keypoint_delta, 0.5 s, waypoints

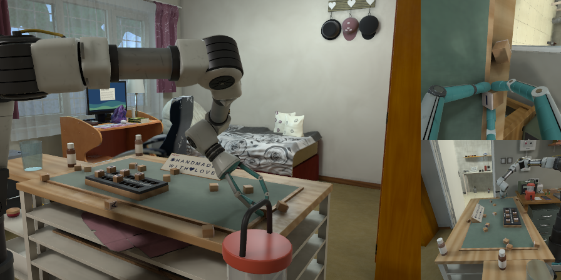R 155 373 976, 64 68 -34, 29 -63 -72, 20, tips 0 -7 199, 6 3 200, -31 18 202. Base. Camera 398, 0 17 99, 100 0 0

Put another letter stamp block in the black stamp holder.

R494477504501497497498503503t500502500i499500500m502499500
